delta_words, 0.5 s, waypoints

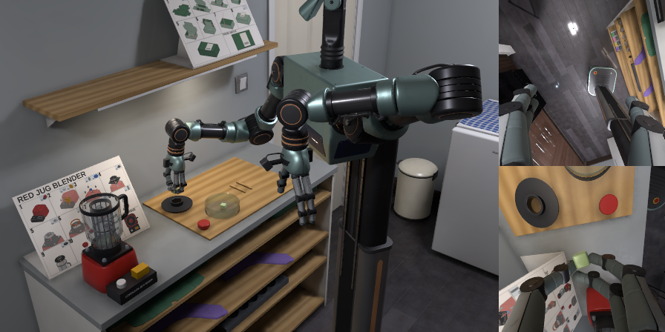R -296 970 1691, -15 99 0, 64 9 -76, 4, tips 0 -15 146, 12 17 145, -12 -6 136. L 92 652 1065, 0 100 0, -35 0 94, 126, tips 0 75 145, 12 -74 147, -12 -74 147. Base. Camera 1158, -1 46 89, 100 2 0

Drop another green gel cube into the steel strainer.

R left 124 up 108 near 103 tipnear 9 cw 7 tipleft 9 close 4t500504498i500495498m500500500 L right 0 tipaway 0 B500500500
